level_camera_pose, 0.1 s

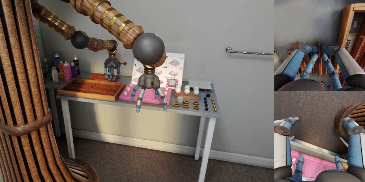R 75 558 1108, 0 100 0, -84 0 55, 195, tips 0 -110 179, 109 0 179, 0 109 179, -109 0 179. L -196 618 1660, -4 100 0, 50 2 -86, 20, tips 0 20 179, 20 0 178, 0 -20 179, -20 0 179. Base. Camera 653, 1 40 92, 100 -2 0
R519639527500600500416500555195t500500500i500500500m500500500r500500500 L451654665496600500550502414020t500500500i500500500m500500500r500500500 B500500500

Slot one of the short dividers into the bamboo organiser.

L451654665496600500550502414012t500495500i496500500m500505500r505500500
